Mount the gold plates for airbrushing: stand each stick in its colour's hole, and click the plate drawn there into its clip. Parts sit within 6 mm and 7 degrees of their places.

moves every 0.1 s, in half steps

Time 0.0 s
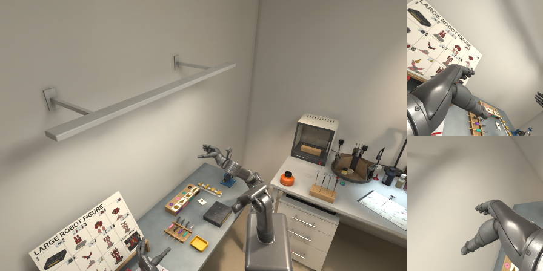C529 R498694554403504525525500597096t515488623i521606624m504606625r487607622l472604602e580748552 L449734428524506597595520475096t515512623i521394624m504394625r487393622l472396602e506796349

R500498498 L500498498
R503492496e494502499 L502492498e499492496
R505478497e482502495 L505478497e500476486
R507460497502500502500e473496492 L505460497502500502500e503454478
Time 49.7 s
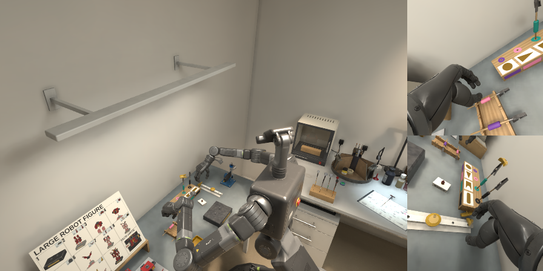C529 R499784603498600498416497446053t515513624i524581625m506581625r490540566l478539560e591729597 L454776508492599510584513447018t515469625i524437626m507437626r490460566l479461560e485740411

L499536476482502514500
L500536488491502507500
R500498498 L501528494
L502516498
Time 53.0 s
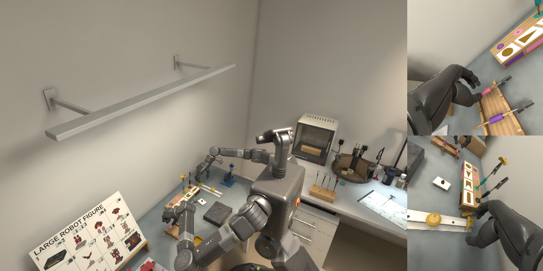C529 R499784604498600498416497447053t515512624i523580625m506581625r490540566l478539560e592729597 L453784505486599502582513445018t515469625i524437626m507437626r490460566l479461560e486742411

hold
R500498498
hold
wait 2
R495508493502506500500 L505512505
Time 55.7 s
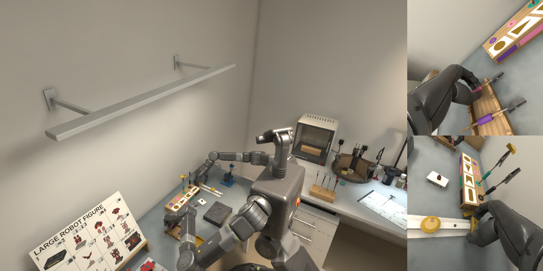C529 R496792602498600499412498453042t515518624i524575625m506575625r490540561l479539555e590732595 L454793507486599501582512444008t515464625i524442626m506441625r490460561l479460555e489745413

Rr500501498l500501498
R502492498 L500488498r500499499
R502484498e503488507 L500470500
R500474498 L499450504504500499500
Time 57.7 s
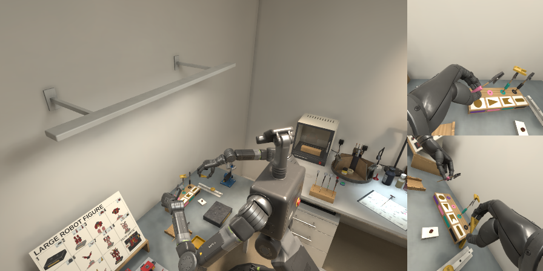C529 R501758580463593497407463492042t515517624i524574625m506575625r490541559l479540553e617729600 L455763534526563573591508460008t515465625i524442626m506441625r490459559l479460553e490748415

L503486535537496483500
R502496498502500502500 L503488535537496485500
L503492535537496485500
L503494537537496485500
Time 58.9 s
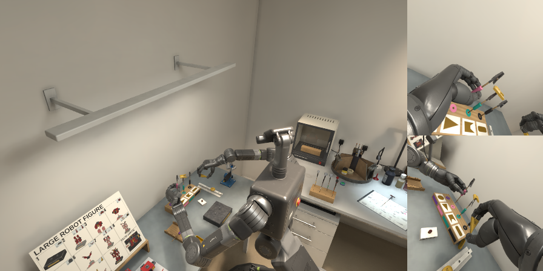C529 R501758580462593497408462492042t516517624i524575625m506575625r490542559l478540553e617729600 L458763558530508595595505470008t515465625i524442626m506441625r490459559l479460553e496757433

L500514498
L500504498
hold
hold
hold
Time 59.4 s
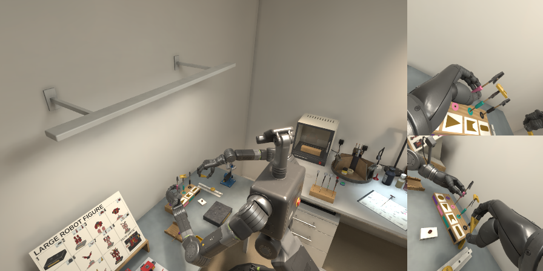C529 R501758580462593497408462492042t516517624i524575625m506575625r490542559l478540553e617729600 L458766558530508595595505470008t515465625i524442626m506441625r490459559l479460553e495756434

Rt499507500
hold
hold
L501498496
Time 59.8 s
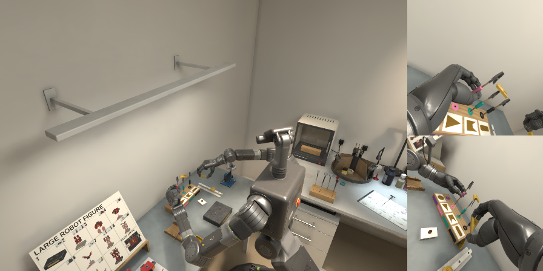C529 R501758580462593497408462491042t515517625i524575625m506575625r490542559l478540553e617729600 L458766558530508595595505470008t515465625i524442626m506441625r490459559l479460553e495756434

L501498496
hold
hold
L502504498
L506510499
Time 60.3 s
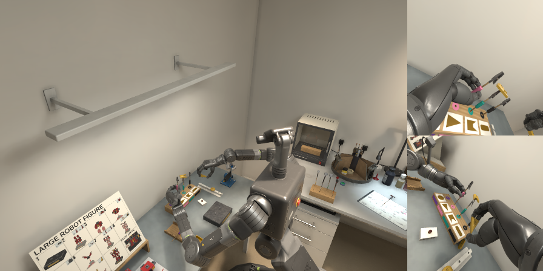C529 R501758580462593497408462492042t515517625i524575625m506575625r490542559l478540553e617729600 L458767558530508595595505470008t515465625i524442626m506441625r490459559l479460553e495756434

L506514499
L504514499
L500512498
L500510498
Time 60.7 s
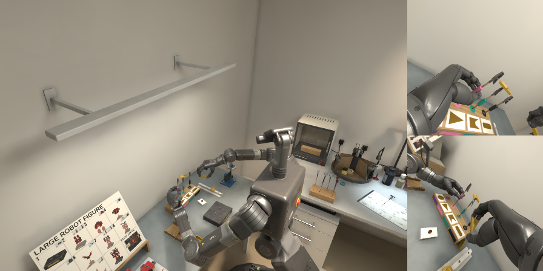C529 R501758580462593497408462492042t515517625i524575625m506575625r490542559l478540553e617729600 L458770558530508595595505470008t515465625i524442626m506441625r490459559l479460553e495756434

hold
hold
hold
hold
R486490486501498494500 L500508498496500499500
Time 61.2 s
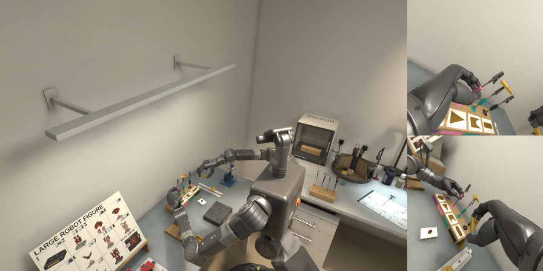C529 R501758580462593497408462491042t515517625i524575625m506575625r490542559l478540553e617729600 L458770558530508595595505470008t515465625i524442626m506441625r490459559l479460553e494756434

R468480471502496486500 L498518498494500499500
R446468454503494478500e405486500 L496524497492500499500
R432464442504492474500 L496524497492500499500
R423458434504490472500t501507499i499497500 L496522497492500499500
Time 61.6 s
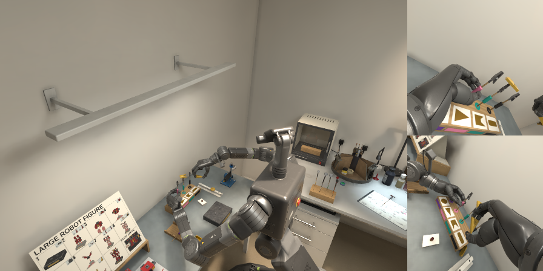C529 R492754573475597497404474488042t515517625i524575625m506575625r490542559l478540553e601727600 L458775558530513595595503469008t515465625i524442626m506441625r490459559l479460553e494755435

R419458432504488470500 L498520498492500499500t500495499m500502500
R420460440504490472500 L501512496t500498500i500501500m500501500
R419468448503492476500 Lt500501500i500499500m500499500
R422480464502494484500 Lt500501500i500498500
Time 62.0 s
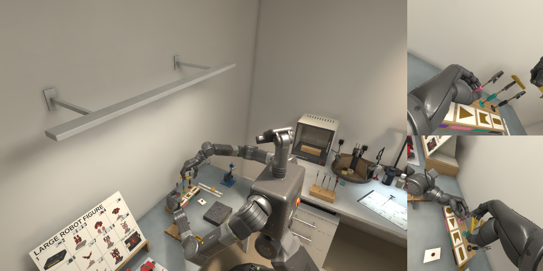C529 R476747561494600498402493480042t515518625i523575625m506575625r490542559l478540553e574720593 L458778558530516594595501469010t515466625i524441626m506441626r490459559l479460553e494756435

R426492481501496492500 Lt500502500i500498500m500498500
R430502496 Lt500502500i500497500m500497500
R435506501 L502496500t500505500i500494500m500494500r500500501l500500501
R455514502 Lt500505499r500501503l500501503
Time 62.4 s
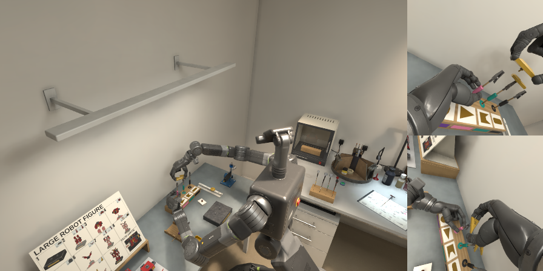C529 R462747559498600498402498479042t515518625i523575625m506575625r490542559l478540553e560716584 L457778558530516594595501469016t515468625i524438626m506437626r490459559l479460554e494756435

R478518501 Lr500502503l500501504
R494516501 Lr500502503l500501504
Lm500500499r500500502l501501502
Lr500500502l500500502
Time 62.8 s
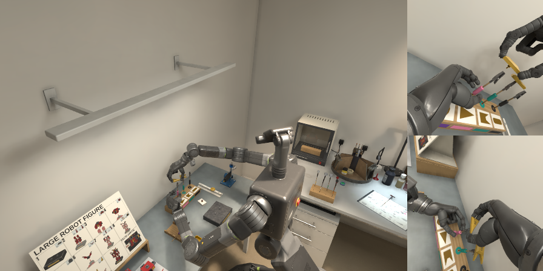C529 R458750559498600498402497479042t515518625i523575625m506575625r490542559l478540553e558717581 L457778558530516594595501469023t515472624i524434626m506434626r490461563l478461558e494756435

R502498500 Li500501499r500500502
Lr500500502l500500501
hold
Lr500499501
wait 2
L504498503
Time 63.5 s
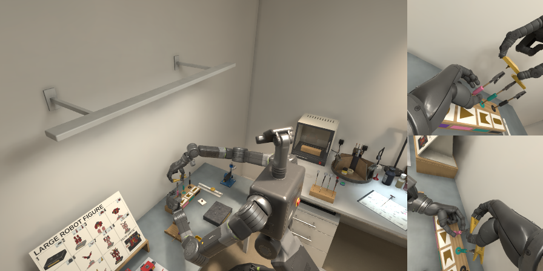C529 R458750559497600498402497479042t515518625i523575625m506575625r490542559l478540553e558717581 L457778558530516594595501469022t515472624i524435625m506434625r490460566l478461559e494756435

hold
hold
hold
R506500503502500498500
R507504505504500499500
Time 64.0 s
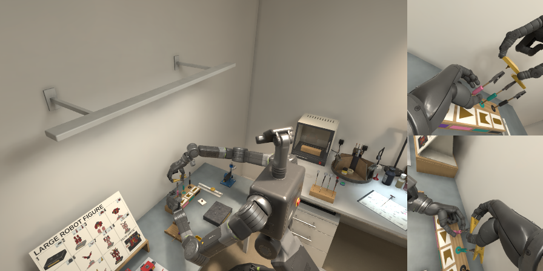C529 R459750560498600499402498479042t515518625i523575625m506575625r490542559l478540553e558717581 L458778558530516594595501469022t515472624i524435625m506434625r490460566l478461559e495756435

R507506505
R504508503
R502508500
R502508500
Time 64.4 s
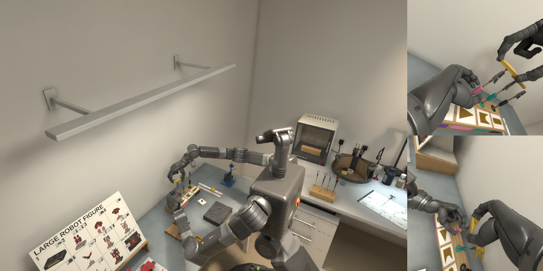C529 R459752560498600500402498479042t515518625i523575625m506575625r490542559l478540553e558718582 L458778558530516594595501469022t515472624i524435625m506434625r490460566l478461559e495756435

R502506498
R502506500
R502504500
hold
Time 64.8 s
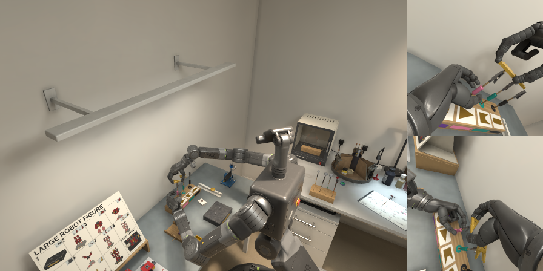C529 R459753560498600500402498479042t515518625i523575625m506575625r490542559l478540553e559718581 L458778558530516594595501469022t515472624i524435625m506434625r490460566l478461559e495756435

R502502498
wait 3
Rt500503500i500498500m500498500
Rt500501500i500500501m500499500
Rt500499500i500501500m500501500
Rt500499500i500502500m500502500
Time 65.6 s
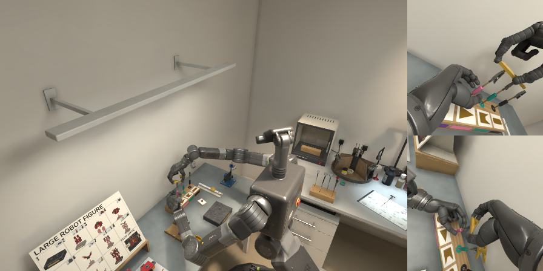C529 R459754560498600500402498479044t515516625i523575626m506575625r490542559l478540553e558719581 L458778558530516594595501469022t515472624i524435625m506434625r490460566l478461559e494756435

Rt500498500i500503499m500503500
Rt500497500i500503500m500503500
Rr500500501l500500501
Rt500499500m500502500r500498503l500500502
R504492501i500501500r500498504
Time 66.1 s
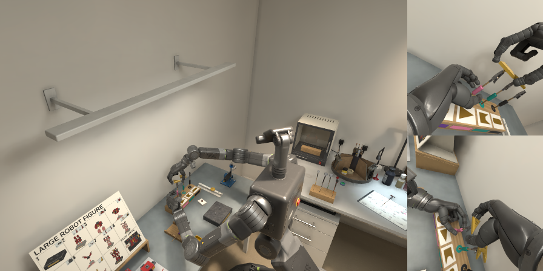C529 R459754560498600500402498479050t515514625i523579626m506579625r490541560l478540554e559719581 L458778558530516594595501469022t515472624i524435625m506434625r490460566l478461559e495756435

R502482500l500500502
R502474500r500500502e495480503
R502472498r500500502l500500502
R502478500t500506500i500494500m500494500r500500503l501499504
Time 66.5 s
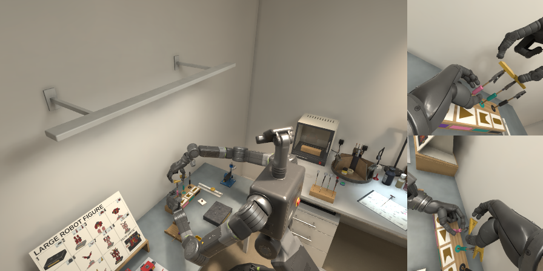C529 R459750560498600500402498479051t515514625i523580626m506580625r490540564l478540557e558716582 L458778558530516594595501469022t515472624i524435625m506434625r490460566l478461559e494755435

R500488498t500512500i500489500m500489500l501499503
Rt500512500i500488500m500488500
R498496498500500502500t500512500i500487500m500488500
R498496500t500511500i500487500m500488500
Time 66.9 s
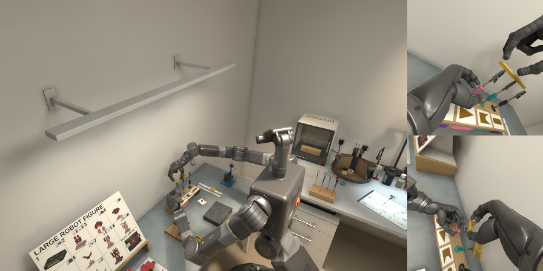C529 R458749560498600500402498479025t515526625i523566626m506567625r490540566l478539559e558715582 L458778558530516594595501469022t515472624i524435625m506434625r490460566l478461559e494755435

R498496498t500502499i500498499m500499499
R498496498500500502500t500507498i500496499m500496499r500501498l500500499
R498496498t500504500i500497500m500496500r500501500l501500500
R500496498498500502500t500502500i500496500m500496500
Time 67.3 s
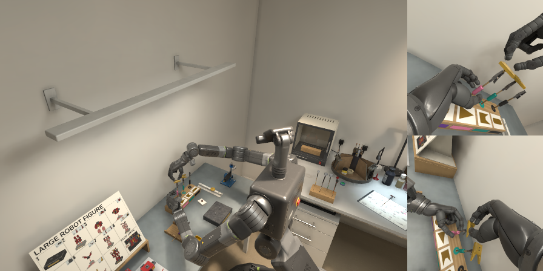C529 R458748560497600500402497479010t515534624i523559625m507560625r490540565l478539559e558715582 L458778558530516594595501469022t515472624i524435625m506434625r490460566l478461559e494755435

R500496498t500502500i500498500m500497500r500500501
R500496498500500502500t500503499i500498499
Rt500501500i501500500
Rt500501500i500499500
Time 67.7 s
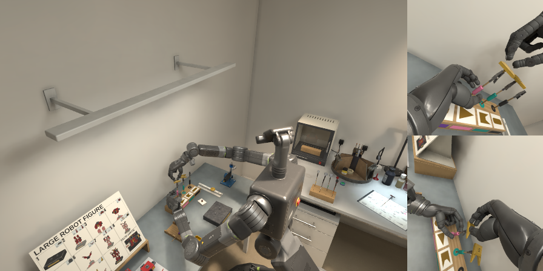C529 R457748559496600499402496479005t515536624i524557625m507557625r490540566l479539559e557715581 L458778558530516594595501469022t515472624i524435625m506434625r490460566l478461559e494755435

R502498500t500503499i499498500m500498499r500500497l500500498
Rt500499500i499500500m499500500r500499500l500499500
Rt500504499i500499499m500498499r500500499l500500499
Rt500498501i501501500m500501501r500500501l500500501
R502498500t500503500i500499500m500499500r500501499l500501499
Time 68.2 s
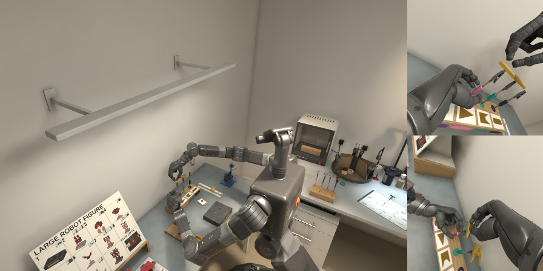C529 R457748560496600499402496479002t515538623i523556624m506556624r490540565l479539559e557715581 L458778558530516594595501469022t515472624i524435625m506434625r490460566l478461559e494755435

R503502505i500499500r500500497l500501498
R507508507498498502500t500499501i500501501m500501501r500500501l500500501
R507512505m500502501
R506512501r500500502l500500502
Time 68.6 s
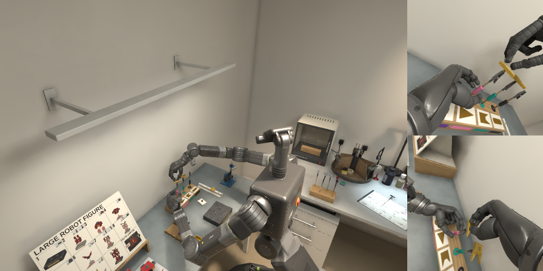C529 R457749561495600499403495478004t515538624i524557626m506557625r490540565l478539559e559717582 L458778558530516594595501469022t515472624i524435625m506434625r490460566l478461559e494755435

R505516497t500498500r500500501l501500501
R505524495
R507534497t500496501 L500498500
R508542499i500500499
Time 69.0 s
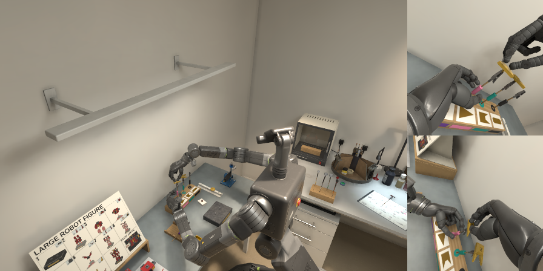C529 R458750559493600498403493478004t515539623i524558626m506558625r490540566l479539560e559717582 L458778558530516594595501469022t515472624i524435625m506434625r490460566l478461559e494755436

R508542503t500495501
Rt500494502m500499500
R501528504
R497516504t500494502
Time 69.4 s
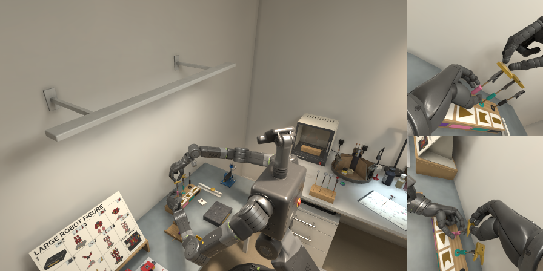C529 R458750559493600498403493478004t515539623i524558625m506558625r490540566l479539560e559718582 L458778558530516594595501469022t515472624i524435625m506434625r490460566l478461559e494755436

R496504501t500490502i500505501m500505501
R498496502t500481502i500515501m500515501
R500490500t500476501i500521500m500522500
R502488498t500480499i500517499m500517499
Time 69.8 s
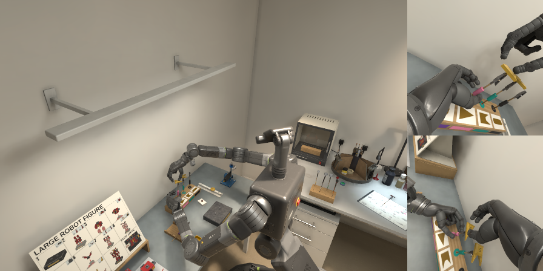C529 R457749560495600499403495478033t515523625i524571626m506571626r490540566l479539560e558717581 L457778559530516594595501469022t515472624i524435625m506434625r490460566l478461559e494755436

R504488499500500500500t500488499
R506494499t500496500
R508498501500500498500
R508498501t500501500
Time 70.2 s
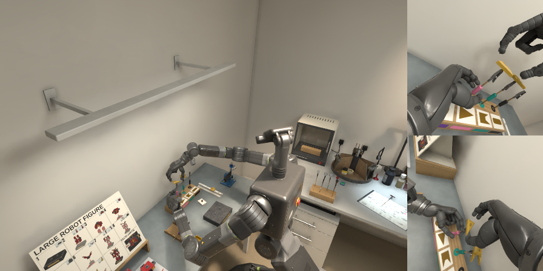C529 R458748560496600499403496478053t515512625i524580625m506580625r490540566l479539560e558716582 L458778558530516594595501469022t515472624i524435625m506434625r490460566l478461559e494755435

R506498501500500498500
R506496501
hold
hold
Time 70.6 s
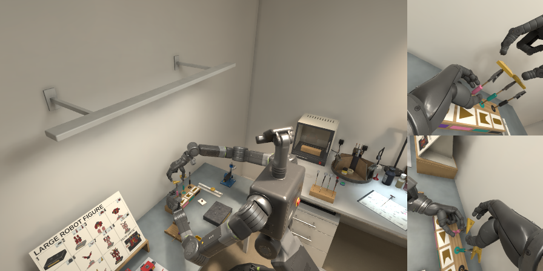C529 R458748560497600499403497478052t515513624i524580625m506580625r490540566l479539560e558716582 L458778558530516594595501469022t515472624i524435625m506434625r490460566l478461559e494755435

hold
R502506498502500498500
R503512496502498498500
R503518496
R502518498
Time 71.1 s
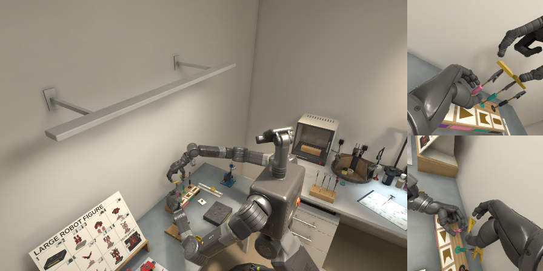C529 R458750560498600500403498477052t515513624i524580625m506580625r490540566l479539560e558717582 L457778558530516594595501469022t515472624i524435625m506434625r490460566l478461559e494755435

R502518500
R502514500
hold
hold
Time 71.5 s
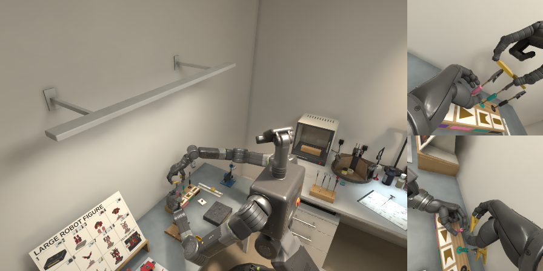C529 R458754560498600500403498477052t515513624i524580625m506580625r490540566l479539560e558718581 L458778558530516594595501469022t515472624i524435625m506434625r490460566l478461559e494755435

hold
Rt500505500i500495500m500495500
hold
Rt500505500m500495500
Rt500504500i500496500m500495500
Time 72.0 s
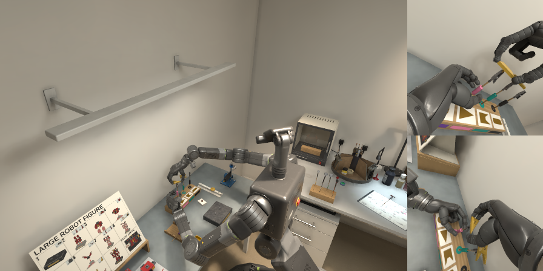C529 R458754560498600500403498477044t515517624i524576625m506576625r490540566l479539560e558718581 L458778558530516594595501469022t515472624i524435625m506434625r490460566l478461559e494755435

Rt500499500i500496500m501500500
Rt500501500i500501500m500499500
Rt500506499i499500500m500498499r500500498l500500498
Rt501508499r500500497
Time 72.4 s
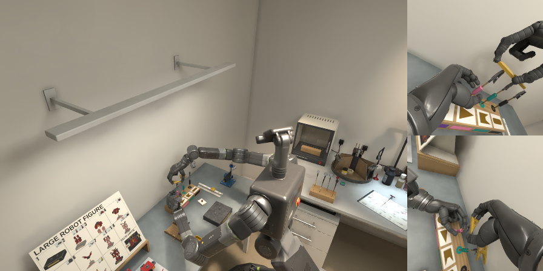C529 R458754560498600500403498477043t515517624i523576625m506575625r490540565l479539559e558718581 L458778558530516594595501469022t515472624i524435625m506434625r490460566l478461559e494755435

R502496500i500497500m500497499l500500497
R504490501r500500497
R506486501t500505500r500500497l500500498
Rr500500497l500500498
